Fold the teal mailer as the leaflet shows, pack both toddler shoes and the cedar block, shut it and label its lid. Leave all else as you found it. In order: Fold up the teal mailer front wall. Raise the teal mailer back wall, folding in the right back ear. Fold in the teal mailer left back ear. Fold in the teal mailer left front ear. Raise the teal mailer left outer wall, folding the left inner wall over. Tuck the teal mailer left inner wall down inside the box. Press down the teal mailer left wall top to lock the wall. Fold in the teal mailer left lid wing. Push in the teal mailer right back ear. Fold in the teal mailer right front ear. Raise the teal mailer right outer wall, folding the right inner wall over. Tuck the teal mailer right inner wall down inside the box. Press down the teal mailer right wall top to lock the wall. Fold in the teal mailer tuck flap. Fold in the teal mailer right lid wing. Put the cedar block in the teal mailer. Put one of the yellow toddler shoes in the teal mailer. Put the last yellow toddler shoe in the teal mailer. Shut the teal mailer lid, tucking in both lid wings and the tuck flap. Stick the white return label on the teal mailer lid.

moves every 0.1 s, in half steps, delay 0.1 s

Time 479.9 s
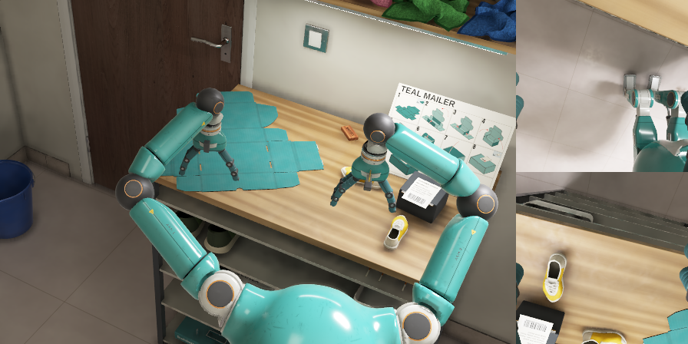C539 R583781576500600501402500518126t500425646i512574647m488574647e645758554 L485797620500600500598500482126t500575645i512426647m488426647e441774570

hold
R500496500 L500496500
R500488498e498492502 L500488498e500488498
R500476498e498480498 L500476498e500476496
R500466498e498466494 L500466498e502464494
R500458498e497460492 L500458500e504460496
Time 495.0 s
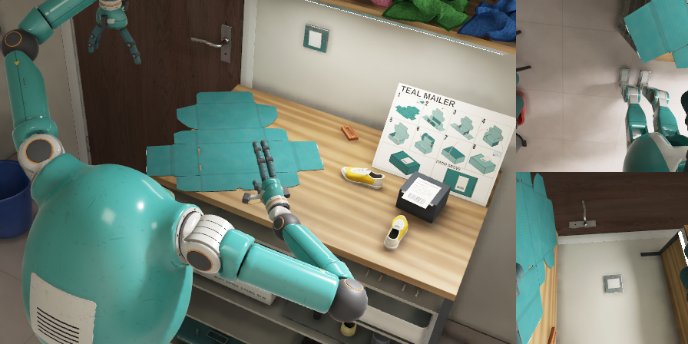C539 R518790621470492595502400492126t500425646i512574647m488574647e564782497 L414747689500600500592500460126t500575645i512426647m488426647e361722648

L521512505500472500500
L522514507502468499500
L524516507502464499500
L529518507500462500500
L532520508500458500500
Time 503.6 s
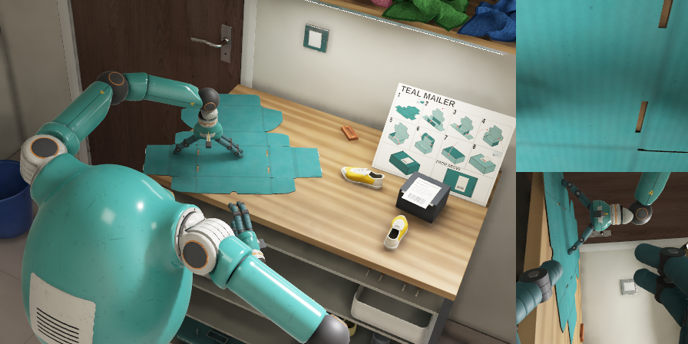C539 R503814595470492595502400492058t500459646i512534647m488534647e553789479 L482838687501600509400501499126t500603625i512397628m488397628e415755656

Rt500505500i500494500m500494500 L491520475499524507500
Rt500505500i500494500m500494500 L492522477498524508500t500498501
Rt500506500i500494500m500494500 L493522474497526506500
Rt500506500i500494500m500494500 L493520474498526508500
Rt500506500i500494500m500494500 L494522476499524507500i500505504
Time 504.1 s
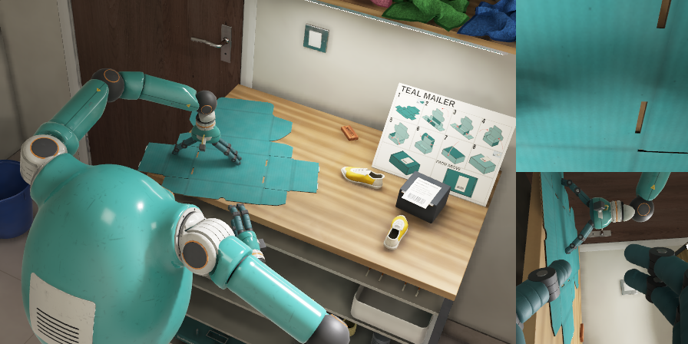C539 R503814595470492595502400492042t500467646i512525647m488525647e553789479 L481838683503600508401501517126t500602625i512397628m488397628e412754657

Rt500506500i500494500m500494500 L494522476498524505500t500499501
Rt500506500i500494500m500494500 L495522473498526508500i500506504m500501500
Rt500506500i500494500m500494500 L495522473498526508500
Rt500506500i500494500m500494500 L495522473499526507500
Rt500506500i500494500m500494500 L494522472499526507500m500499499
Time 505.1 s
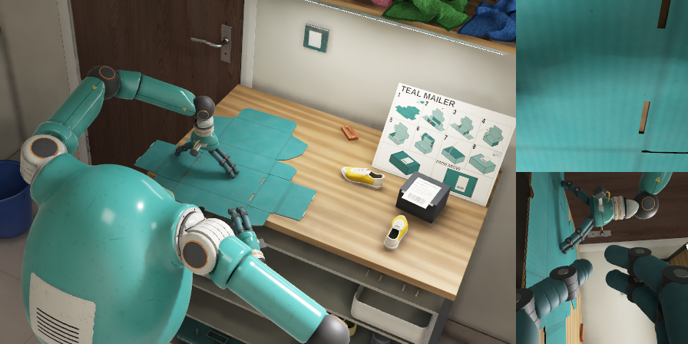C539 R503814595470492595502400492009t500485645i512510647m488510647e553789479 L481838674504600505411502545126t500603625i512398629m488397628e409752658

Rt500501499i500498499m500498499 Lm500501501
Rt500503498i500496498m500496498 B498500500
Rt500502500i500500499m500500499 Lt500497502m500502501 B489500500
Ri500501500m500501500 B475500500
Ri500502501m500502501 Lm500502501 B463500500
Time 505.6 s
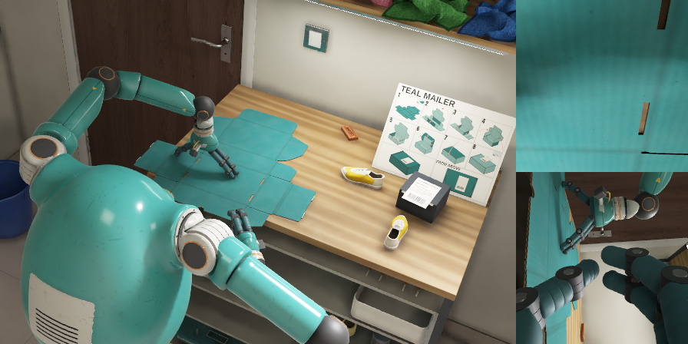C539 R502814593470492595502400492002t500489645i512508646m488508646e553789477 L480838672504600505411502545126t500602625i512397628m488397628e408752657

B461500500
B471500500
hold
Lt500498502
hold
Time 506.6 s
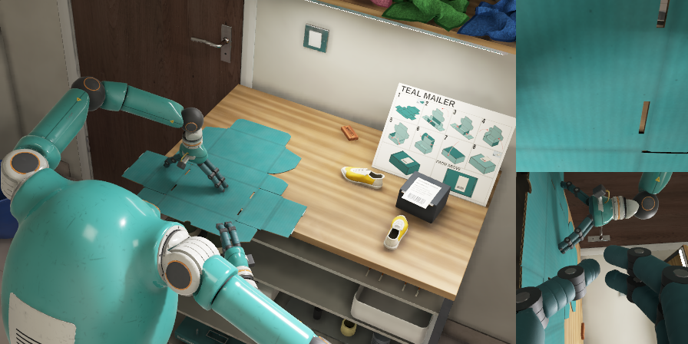C539 R496814581470492595502400492003t500490645i512510647m488510647e546789464 L473838658504600505412501547126t500602625i512397628m488398629e402752644

R501588520500498500500 L502506504
R502604524500496500500
R502604524498496501500 Lm500499499
R499600523498496501500 Lm500498499
R498594526 Li500503502
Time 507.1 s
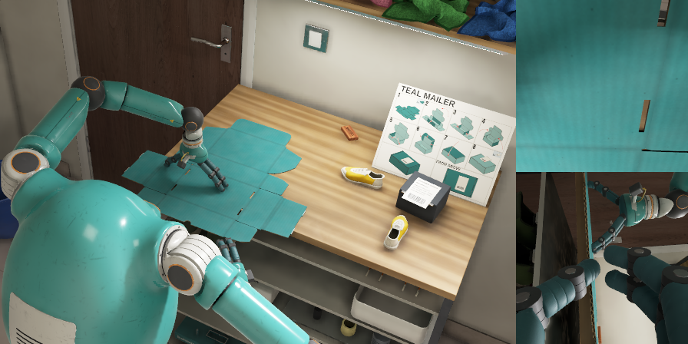C539 R495836586468491594503400492003t500490645i512510647m488510647e544802471 L473838659505600505412502547126t500602625i512399629m488399629e401752644

R492572540497498499500 Lm500499499
R487548557
R483524566e489542551 Li500502501
R483508561
R489482542 Li500501501
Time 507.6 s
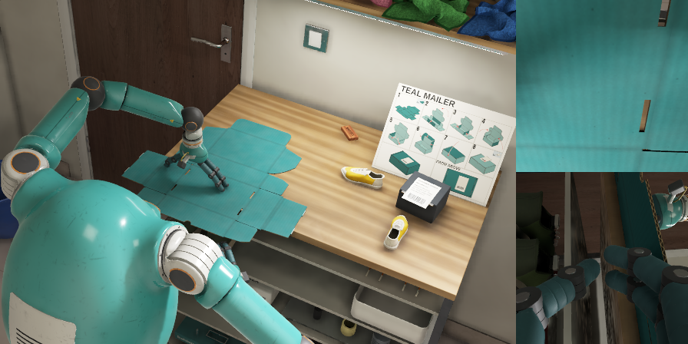C539 R491850599466492594503400492003t500490645i512510647m488510647e540816484 L473838659505600505412502547126t500602625i512399630m488398629e401752644

R493460522
R497450506490500498500 Li500500501
R496446502481500494500 Li500501501
R496448502477498492500 Lt500497502
R495452503475498491500e406562451
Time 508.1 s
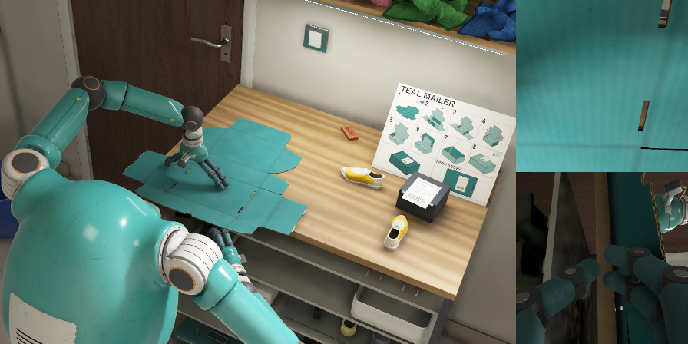C539 R490839603466501594500400501002t500490645i512510647m488507646e538818482 L473837659505600505412502547126t500602625i512397628m488398629e401752644

R499456507471498488500m500503501e387580474
R513458511466502487500m500504501e413568515
R518458520463502486500m500505501e467544558 L498516496
R521458532463502486500m500506501e514522590 Lt500498502
R520464537466498484500m500507502
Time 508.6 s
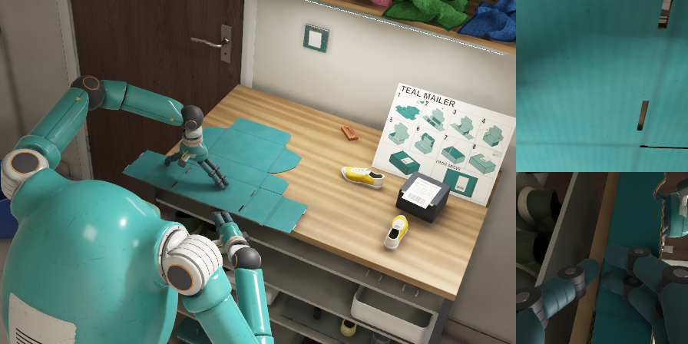C539 R492828606468531589490405530001t500490645i512510647m488506646e519833481 L473837659505600505412502547126t500602626i512397628m488398629e401752644

R520470537474492480500
R520480537481486476500m500509503
R520484537489480474500m500509503
R520490537492476472500 Li500503502
R519496535495474473500m500507502
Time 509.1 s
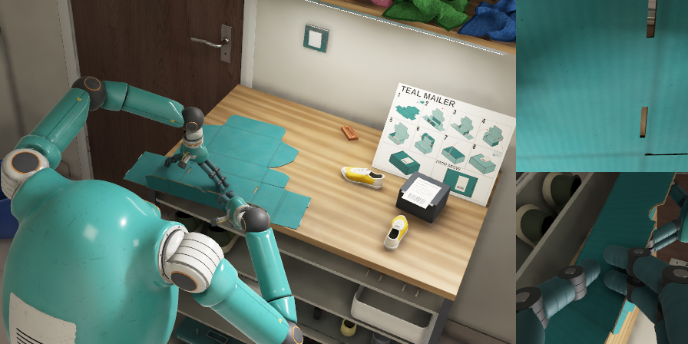C539 R497822614467553578467416543003t500490645i512510647m488509646e534827503 L473838659504600505412502547126t500602625i512397628m488398629e402752644

R518500534495474473500 Li500503502
R518502534495474473500
R518504534495474473500
R518508534496474475500
R514508526496480480500 Li500501501
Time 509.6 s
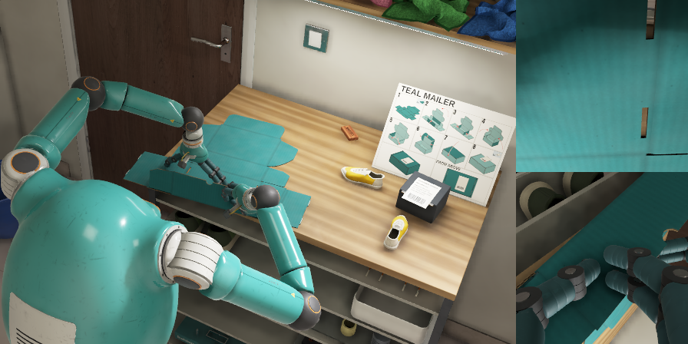C539 R500822621464565567438430535003t500490645i512510647m488510646e544816516 L473838659505600505412502547126t500602625i512399629m488398629e401752644

R508506516499490489500
Rm500504502
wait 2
R500504504m500502502 L499512498
Rm500501501 L499516498499502503500
L498518496
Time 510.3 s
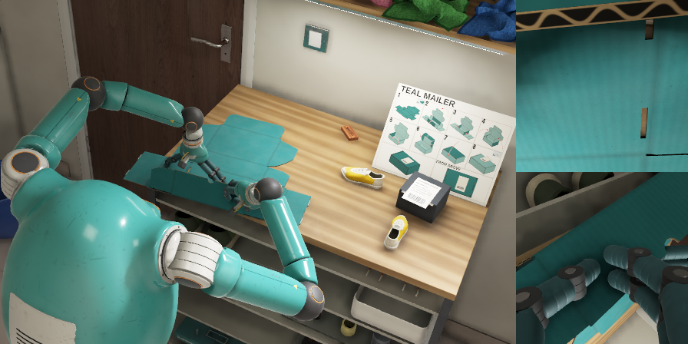C539 R502823624464568564431434531004t500490645i512510647m488512647e546812521 L473838659505600505412502547126t500602625i512398628m488398629e402752644

Rm500501501 L496520497
Rm500500501 L496522497m500499499
hold
Rm500499500 L497522495499504503500
L496524493499508503500m500499499
L495522491499512503500
Rm500498499 L493522488499514503500t500497503
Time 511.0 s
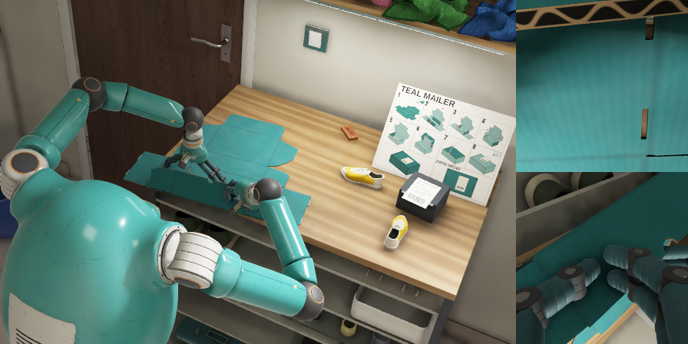C539 R501823624464568564431434531004t500490645i512510647m488511648e546812521 L473838659505600505412502548126t500602625i512397628m488398629e402753644

L493522488501516502500m500499499
L493522488499518503500
Rm500497499 L493522488499518503500i500504503
L495522487499518503500
Rm500496498 L496522488499516503500i500505504
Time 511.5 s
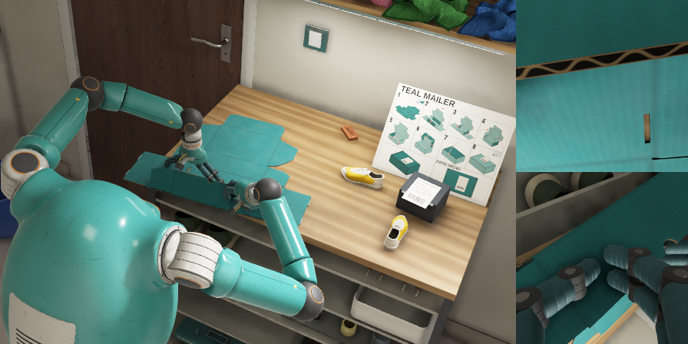C539 R501823624464568564431434531004t500490645i512510647m488511647e546812521 L473838657505600505416502554126t500603625i512396627m488397628e401752644

L495522491
Lt500495504i500505504
hold
Rm500497499 Li500506504
R503502501499506507500 Lt500494504i500506505
R502502492500514518500m500496499
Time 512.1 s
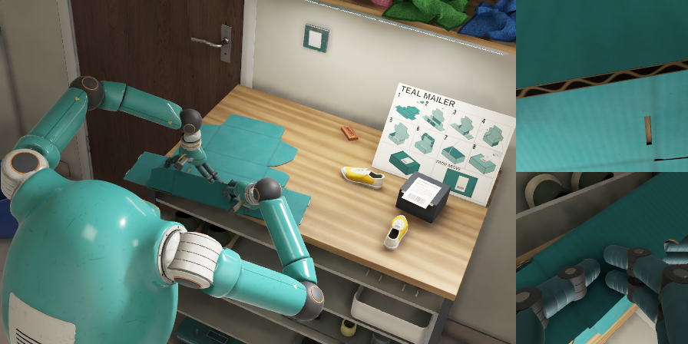C539 R501823624464568564432434531003t500490645i512510647m488510646e546812521 L472838656505600505417502556126t500603625i512397628m488397628e400752644

R501500486503520528500 Li500506505
R500498482504522532500 Lt500494504i500507505m500500501
R500498482504524532500e473538458 L499512494
R498500483503524530500m500499500e468538458 L499496494501506502500i500508506m500502501
R495504478505522531500e462540450 L498486501501498502500t500495504
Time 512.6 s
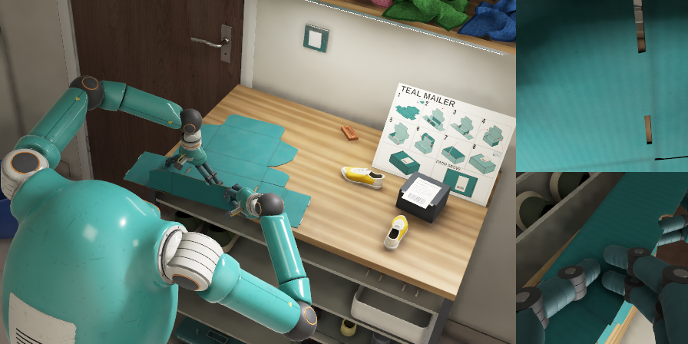C539 R501823619461556573458419540002t500490645i512510647m488507646e542819511 L473838656505600504418501557126t500601626i512398628m488396628e400752644

R489510472512520530500m500501500 L501482511501488502500
R483524464517516527500m500502501 L505488518499478503500t500502499i500501500m500499499
R482532462524508524500m500503501 L507496521499470503500t500504497i500496497
R478538462528506519500 L507510521499472503500t500504497i500495496
R466540462528512514500 L506520515499482503500t500503498i500495497
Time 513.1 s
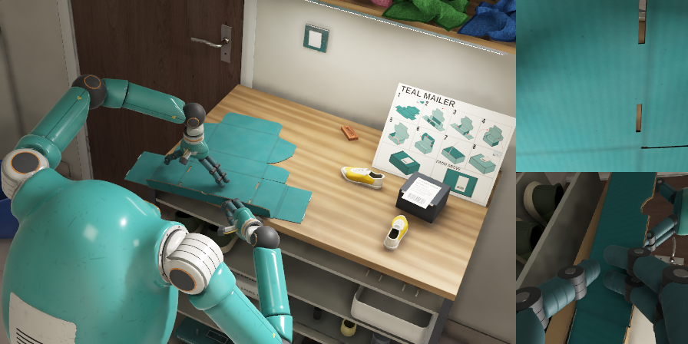C539 R498826611460534585485406531002t500490645i512510647m488508646e529830493 L473835660502600505409500541126t500600627i512401631m488398628e402751644

R452540457526518511500 L502526508500490500500
R445538457525520509500 L499530503
R457530466520516508500 L498528501
R483516484 Li500502502
R499506498 Li500503502
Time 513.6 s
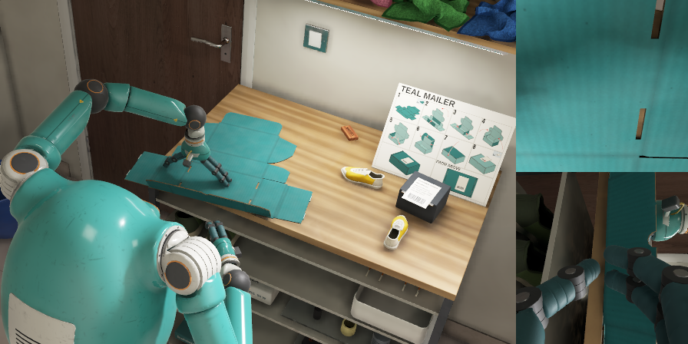C539 R487834601471511595497401511003t500490645i512510647m488509646e506834472 L474838662503600505406501535126t500603625i512395627m488396628e404754643

Lm500502502
Lt500499501i500504503
Lt500498501
Li500504503
R502502504 Lm500502502
Lt500498501m500503502
hold
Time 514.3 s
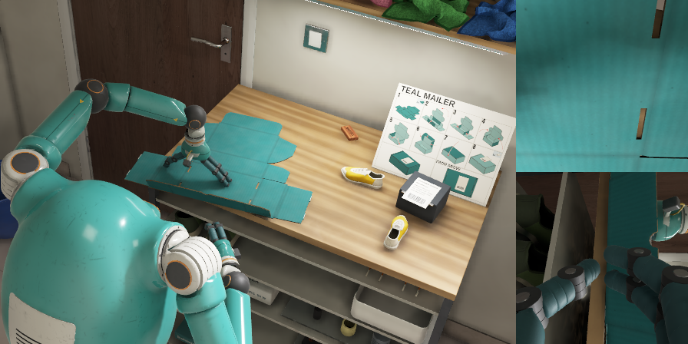C539 R487835601471511595497401511003t500490645i512510647m488509646e506834471 L474838662503600505406501535126t500602625i512396627m488396628e404754643

Li500505503
Li500505504m500503502
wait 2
L497522499501500506500
L495520496501504506500i500506504
L494522494500508504500
L493522490501512506500
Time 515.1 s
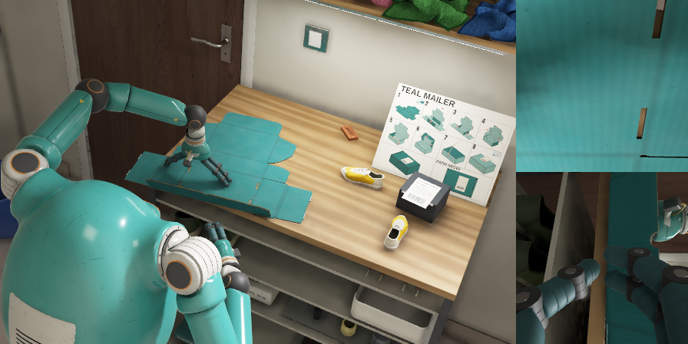C539 R487835601471511595497401511003t500490645i512510647m488509646e506834471 L474838662503600505406501535126t500602625i512397628m488398629e404754643

L491522487501516506500
L492522486499518507500
L492522486499518507500t500499501
L492524486501516506500m500501500
L492522486501516506500m500500499
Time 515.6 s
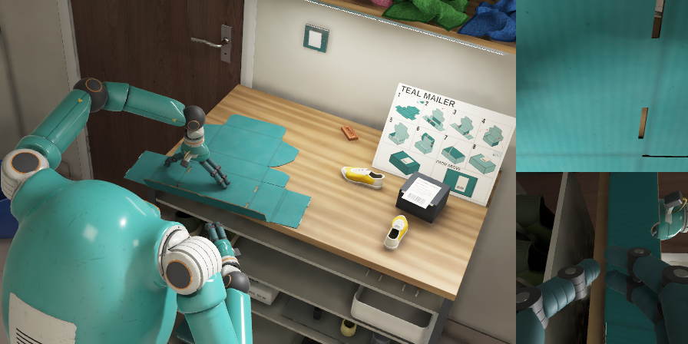C539 R487835601471511595497401511003t500490645i512510647m488509646e506834471 L474838660504600504410502543126t500602625i512398629m488399629e403753644

L492522486501518506500m500499499
L491524487501518506500
hold
Li500503502m500498498
hold
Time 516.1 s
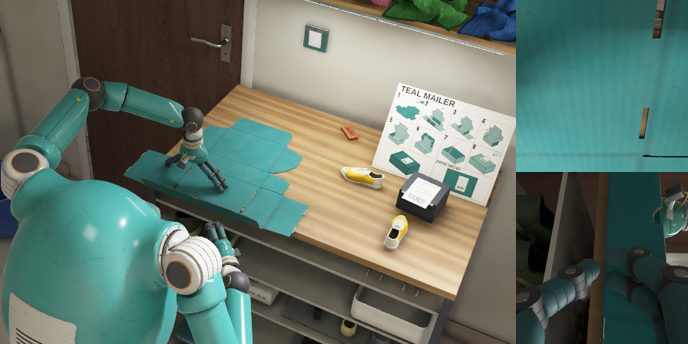C539 R487835601471511595497401511003t500490645i512510647m488509646e506834471 L473838658505600504413502550126t500602625i512399629m488399630e401753644

Lm500497498
R500496504497500499500 Lt500498502i500503502
R507480512486498496500 L494524492501510506500
R515462519473498492500e476532558
R520456525462500488500e497532588 L494526492501510506500i500503502m500501501
R520460530461502487500e531520606 L494526492503510505500t500497502
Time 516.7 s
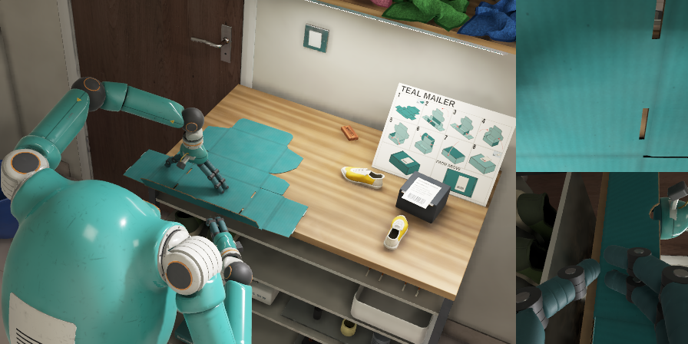C539 R489831603470521593493402520003t500490645i512510647m488509646e503838477 L473838658504600504414502551126t500603625i512398629m488396627e401753644

R522466533466498484500e563504609 L493528490503512505500
R522474533474492480500e577488602 Lm500502501
R522480533481484476500e580474587
R521486534487478475500
R521492534492474472500m500503501 L495528491501510506500
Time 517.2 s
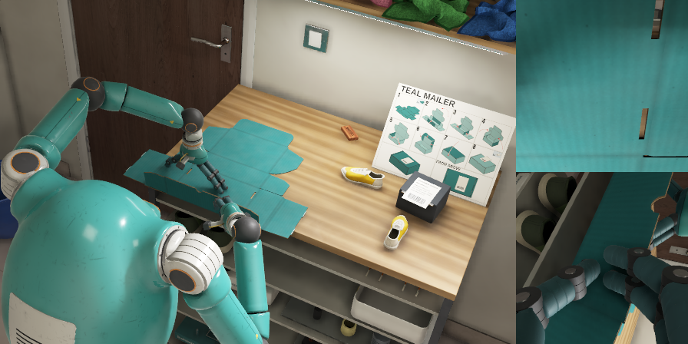C539 R494823611472550582476414544002t500490645i512510647m488508646e518837503 L473838657504600504415502552126t500602625i512397628m488397628e401753644

R520498533495472473500
R520500533495472473500m500505502
R520504533495472473500
R519506531495474473500m500505502
R518508529496476475500m500505502
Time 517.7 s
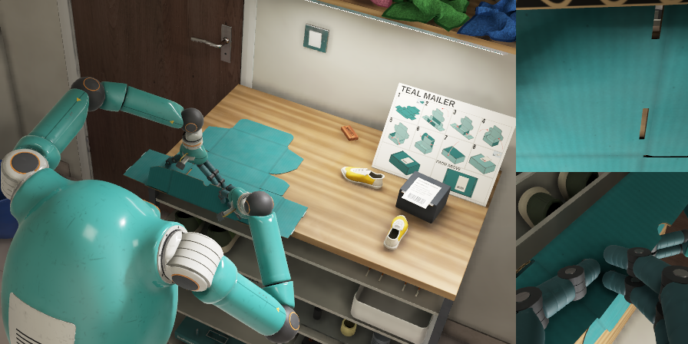C539 R498822619467562571445426539002t500490645i512510647m488508646e533827517 L473838657505600504415502552126t500602625i512398628m488398629e401753644

R510508519497484486500
Rt500498501m500499500
R502506504499498498500
Rt500497501m500498499
R500506504500500500500t500496502
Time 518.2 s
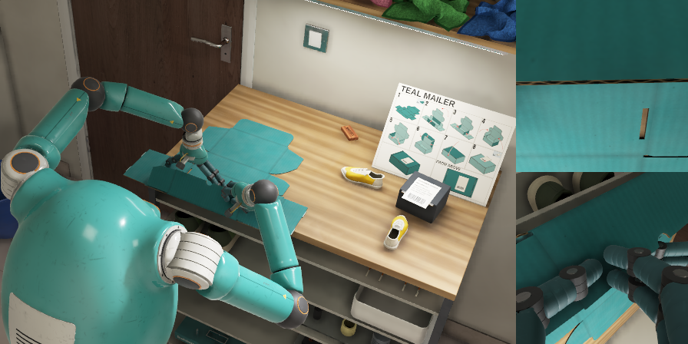C539 R501823622467568565432435534002t500492645i512510647m488511647e538821522 L473838657505600504415502552126t500602625i512398628m488398629e401753644

R501498502501500502500t500491502i500504500m500503500
R501466493502498504500t500481501i500512500m500512500
R503434485503494505500t500473500i500518500m500518500e516482509 Lt500497503
R508418482506492506500t500474499
R518424486506492508500t500481499m500509500 L494526492
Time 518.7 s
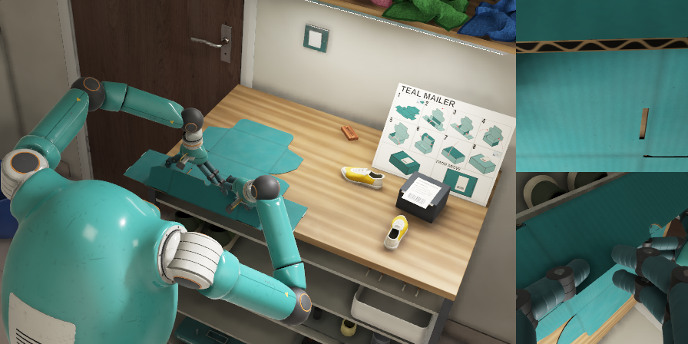C539 R501815620464567565433433532026t500476646i512519647m488519647e540819524 L473838657505600504415502552126t500602625i512398628m488398629e401753644

R544448497506490511500 L494512492
R571476510506488511500t500503500 L494494492
R588494517508488511500t500510501 L494478492
R597500521508488511500t500511501 L493466490t500498501m500499499
R599506520508488511500e502492508 L487468480510500502500t500501499i500498499
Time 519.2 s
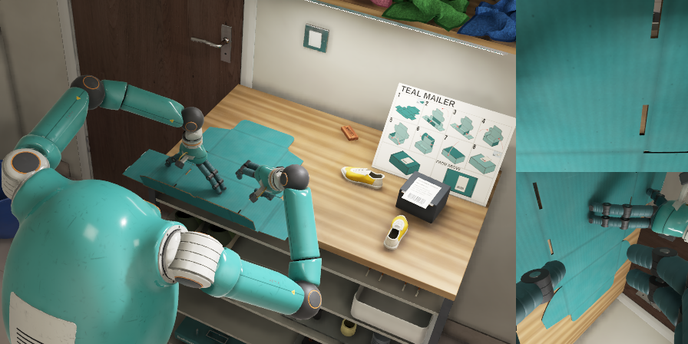C539 R515804621453560565436426522048t500463645i512528647m488528647e545814523 L472836656503600504416500555126t500600628i512401631m488400630e401751644

R597508521508488511500t500504500 L479480468517496498500t500502498i500497498
R586518525507490510500 L468490453522492495500
R571522528506492508500 L465496444522492495500i500499499e478470498
R544524524503494505500 L481506440513500500500t500501499e480544513
R526522518 L494508458510504502500e470626525
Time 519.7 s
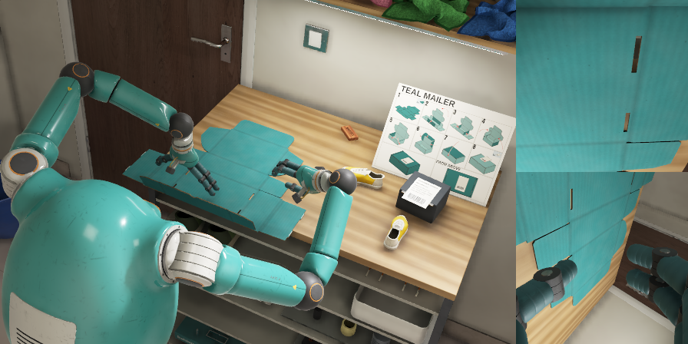C539 R538806627441550563442419509040t500471645i512528647m488528647e546810528 L466830647505598520414494551126t500601626i512398629m488399630e395741643

R516524517500500500500 L486502491509494500500e457664521
R513520516501500502500 L481494503510490497500e463644504
R512518514 L484500495510494497500e480618492
R514518513501500502500 L487502489508496498500e492602484
R519532524501498502500 L488512490504494500500e494576485
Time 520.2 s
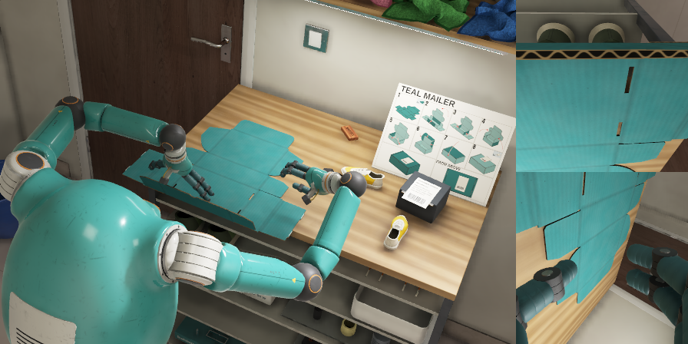C539 R543811631439548563443418508040t500471645i512528647m488528647e546808533 L463829642506596529413491548126t500602626i512399629m488399630e387774646

R527544538502496504500 L490528494503496501500e496546488
R527554547502496504500 L495536496
R523552547502498504500 L498532496
R506546540502498504500 L499526498
R486538533 L498524501i500499499
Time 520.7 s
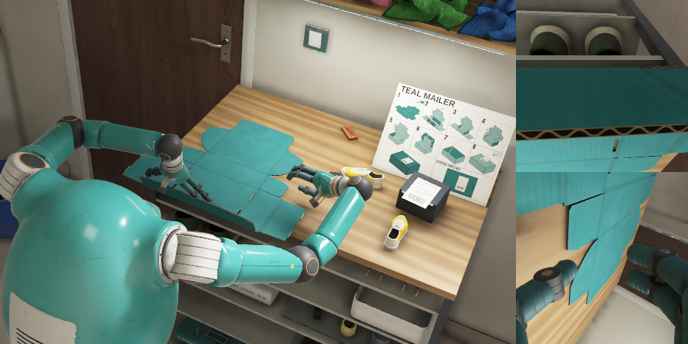C539 R549821641435545561446416504040t500471645i512528647m488528647e543804544 L461834640506595532411490545126t500602626i512398629m488399630e386786644

R476526527 L500518500
R473512521499502498500 Lm500498499
R472504520
R470502520 Li500498499m500499499
R472502520
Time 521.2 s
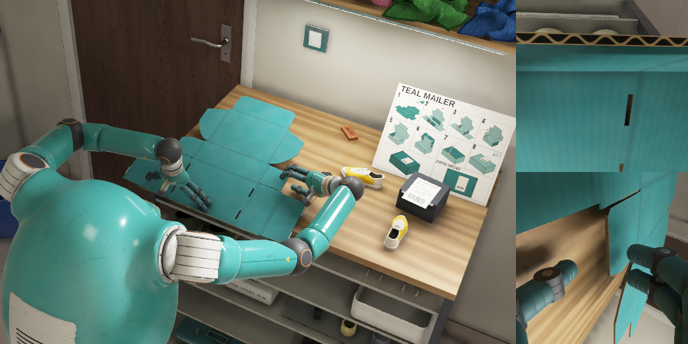C539 R543827648435545561446416504040t500471645i512528647m488528647e539804550 L461837640506595531411491545126t500602626i512398629m488397628e385788643

R474500519 Li500499499
R480502513
hold
hold
Li500501500
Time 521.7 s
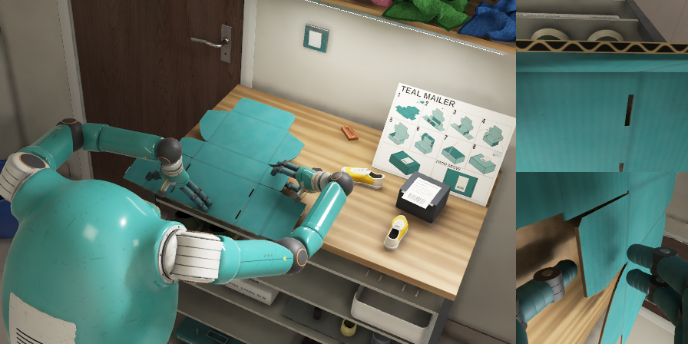C539 R537827652435545561446416504040t500471645i512528647m488528647e537806551 L461837640506595531411491545126t500602626i512397628m488398629e385788643

hold
hold
hold
R499500498 Li500498498m500499499
Li500497498
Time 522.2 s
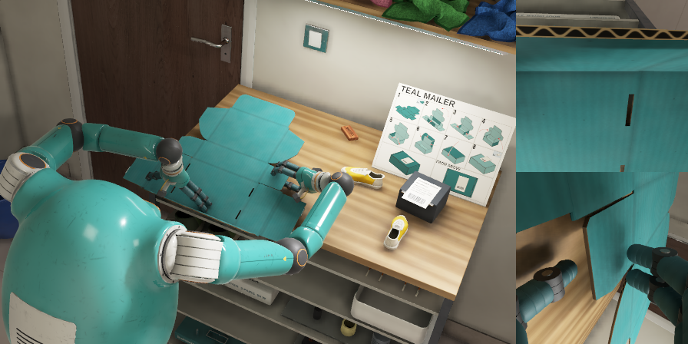C539 R537827652435545562446416504040t500471645i512528647m488528647e537806551 L461837640506595531411491545126t500602626i512400630m488398629e385788643

hold
Li500497498
Lm500499499
R500502500
Rt500504500i500496500m500495500
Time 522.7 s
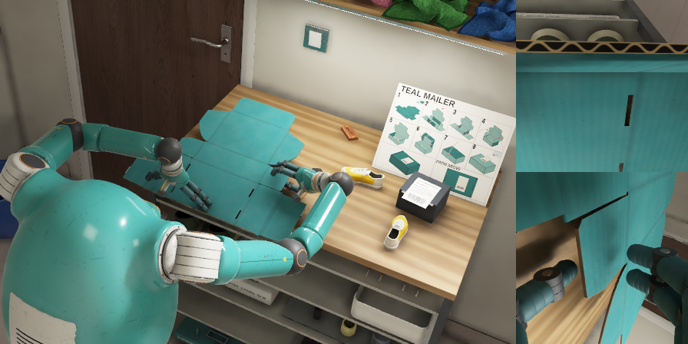C539 R537827651435545562446416504040t500471645i512528647m488528647e537806551 L461837640506595531411491545126t500602626i512396627m488398628e385788643

R500502500t500505500i500495500 L498496501i500501501
R500502500t500505500i500495500m500495500 L500492500
R502504499t500503499i500497499m500497499 L501488502i500502501
Rt500510497i500492498m500492498 L501486502
Rt500516494i500488496m500488496 L501478502i500502501m500499500
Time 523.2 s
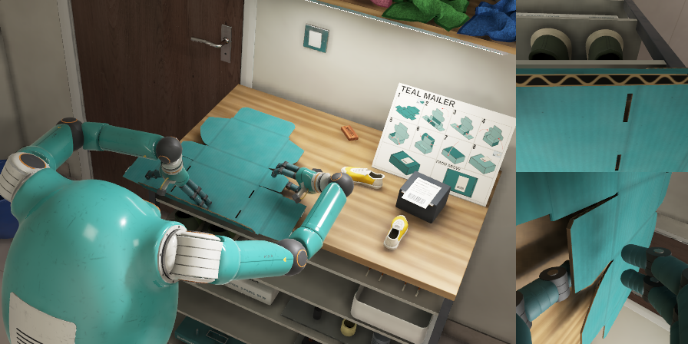C539 R537827651435545562446416504030t500476645i512523646m488523647e537806551 L461836640506595531411491545126t500602626i512396627m488398629e386787644

Rt500513495i500490497m500490497 L501474502i500501500m500499500
Rt500493503i500504502m500505502 L509474509497500499500i500499499m500501500
Rt500486505i500508503 L522478520496500500500
Rt500485506 L537490535491500500500
Rt500491503 L549500549488500499500
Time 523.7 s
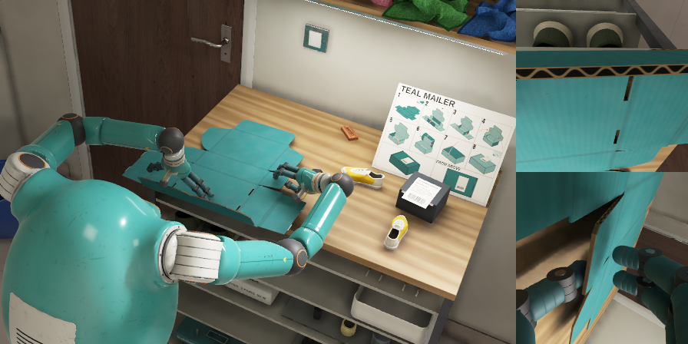C539 R537827651435545562446416504022t500479645i512518646m488519646e537806551 L463830642506595530411491545126t500602626i512400630m488398629e388784644

Rt500496501 L554506555487500500500
L554506555488500499500m500497498
Rt500501499 L548510547488498499500
Rt500503499 L537516539490498498500
Rt500504499 L523526522
